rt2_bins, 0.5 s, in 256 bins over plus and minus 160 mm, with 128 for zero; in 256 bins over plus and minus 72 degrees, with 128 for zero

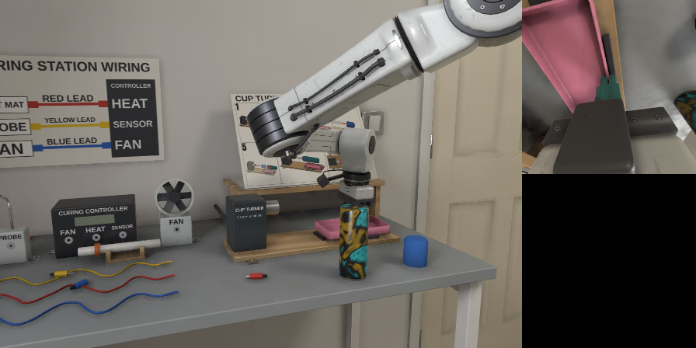R 758 -165 41, 5 -1 -100, -98 21 -5, 2. Base. Camera 9 525 358, 86 -48 -17, -49 -87 -1

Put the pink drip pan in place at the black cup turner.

0 128 128 130 128 128 129 255 128 128 128
